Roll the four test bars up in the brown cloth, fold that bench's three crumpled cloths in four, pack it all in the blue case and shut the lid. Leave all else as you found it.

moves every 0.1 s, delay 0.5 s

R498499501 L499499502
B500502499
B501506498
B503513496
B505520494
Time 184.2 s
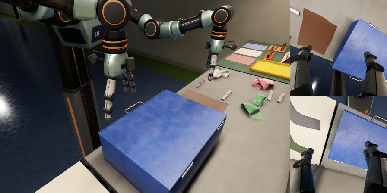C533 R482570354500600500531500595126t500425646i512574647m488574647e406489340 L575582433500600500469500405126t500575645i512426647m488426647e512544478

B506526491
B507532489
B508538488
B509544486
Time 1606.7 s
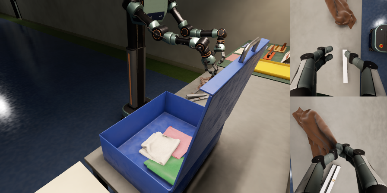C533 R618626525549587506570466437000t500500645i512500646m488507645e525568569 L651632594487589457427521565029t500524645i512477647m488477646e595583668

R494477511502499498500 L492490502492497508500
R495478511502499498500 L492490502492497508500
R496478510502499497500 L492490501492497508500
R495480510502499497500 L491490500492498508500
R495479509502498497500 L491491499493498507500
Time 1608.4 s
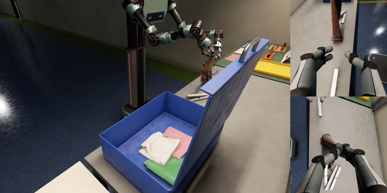C533 R611597538558580516569462438000t500500645i512500646m488507645e519579576 L638621590467562429414512550029t500524645i512477647m488477646e593589679

R492477504502498497500 L485494494494498506500
R492477503502498497500 L484494493494498506500
R492477502502499497500 L483494492493498507500
R493478502502499497500 L484494492493498506500
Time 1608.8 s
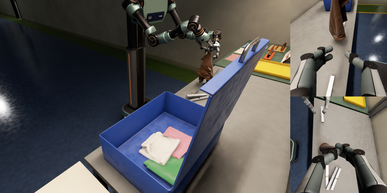C533 R608588542561577520568461438000t500500645i512500646m488507645e518580576 L633618588465554423412509547029t500524645i512477647m488477646e590591681

R493477502501498497500 L484495493494498506500
R492477502501498497500 L484494493494498506500
R493478503502498497500 L484495493494498506500
R495486502 L489497495496499504500
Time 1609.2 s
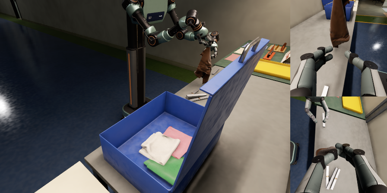C533 R605579543564573523568460439000t500500645i512500646m488507645e517580574 L627616585462543418410505544029t500524645i512477647m488477646e586593682

R497494501
hold
hold
hold
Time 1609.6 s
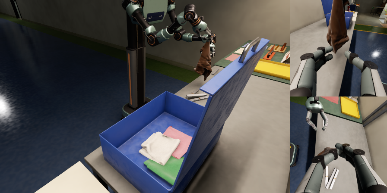C533 R603570544566570526568458440000t500500645i512500646m488507645e517578571 L621614581461533414409501541029t500524645i512477647m488477646e581596682

L499498501
R499499500
hold
hold
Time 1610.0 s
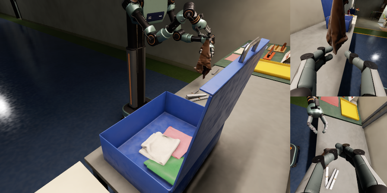C533 R602569544567570527568458440000t500500645i512500646m488507645e516578570 L620613581461531413409500541029t500524645i512477647m488477646e581596682

hold
hold
hold
hold
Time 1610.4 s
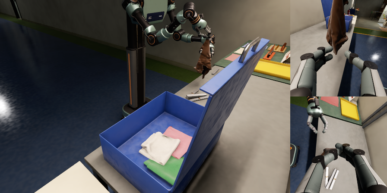C533 R602569544567570527568458440000t500500645i512500646m488507645e517577570 L620613581461531413409500541029t500524645i512477647m488477646e581596682

hold
hold
hold
hold
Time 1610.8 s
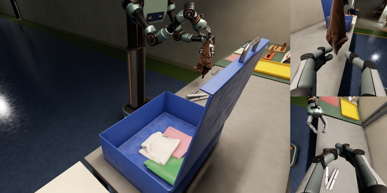C533 R602569544567570527568458440000t500500645i512500646m488507645e517577570 L620613581461531413409500541029t500524645i512477647m488477646e581596682

hold
hold
hold
hold
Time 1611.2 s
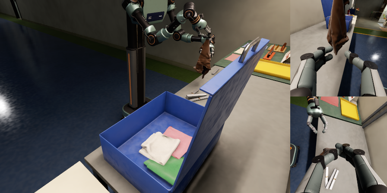C533 R602569544567570527568458440000t500500645i512500646m488507645e517577570 L620613581461531413409500541029t500524645i512477647m488477646e581596682

hold
hold
hold
hold
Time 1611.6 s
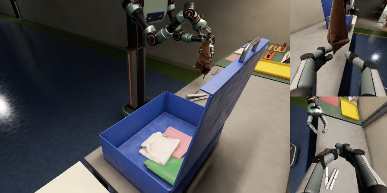C533 R602569544567570527568458440000t500500645i512500646m488507645e517577570 L620613581461531413409500541029t500524645i512477647m488477646e581596682

hold
hold
hold
hold
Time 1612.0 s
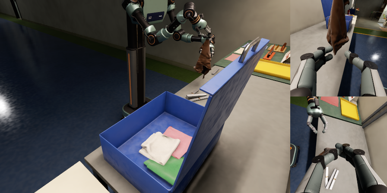C533 R602569544567570527568458440000t500500645i512500646m488507645e517577570 L620613581461531413409500541029t500524645i512477647m488477646e581596682

hold
hold
hold
hold
